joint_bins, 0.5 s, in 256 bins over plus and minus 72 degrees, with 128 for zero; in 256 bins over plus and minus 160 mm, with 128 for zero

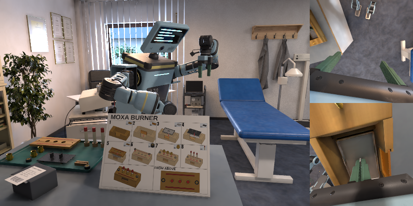R joints 105 63 -109 108 -97 71 16, 431 -344 28, -1 -1 -100, 51 -86 0, 3. L joints 121 18 -68 91 105 -115 80, 428 60 373, 0 0 -100, 0 100 0, 110. Torso joints 476. Base. Camera 1073 -1267 512, -61 77 -21, 79 62 -1

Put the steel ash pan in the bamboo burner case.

128 128 127 128 127 126 128 0 128 128 128 128 128 128 128 255 128 128 128 128
